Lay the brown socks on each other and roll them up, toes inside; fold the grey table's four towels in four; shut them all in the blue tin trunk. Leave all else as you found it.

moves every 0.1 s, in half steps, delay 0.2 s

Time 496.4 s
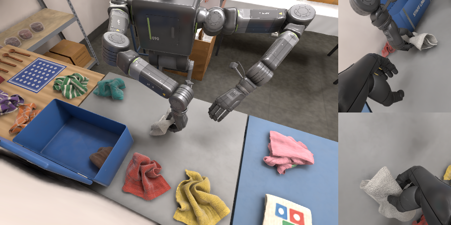C557 R498659347438575523571566474007t516537624i522559626m504559625r487553622l472554609e448588382 L550644349485598491584518551040t515480624i521426625m504426625r487425622l472423609e627582421

hold
hold
R500502500
R503504500499500498500e504514499
R507508499499500496500e503522500
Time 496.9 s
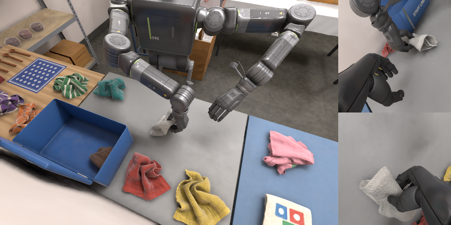C557 R499659347438575523571566474007t516537624i522559626m504559625r487553622l472554609e449589382 L550644349485598491584518551040t515480624i521426625m504426625r487425622l472423609e627582421

R510512499498500494500e503524500
R512514495496500493500e504522502
R513516497496500493500e506526500
R515514495496500493500e507524502
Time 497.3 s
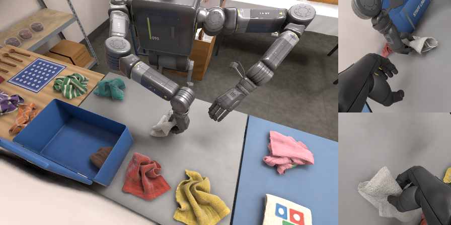C557 R501662346440577522573563473007t516537624i522559626m504559625r487553622l472554609e449592382 L550644349485598491584518551040t515480624i521426625m504426625r487425622l472423609e627582421

R513516497498500491500e504526502
R515516495497500490500e504524502
R513518497497500490500e500526503
R513518497497500490500e503526503
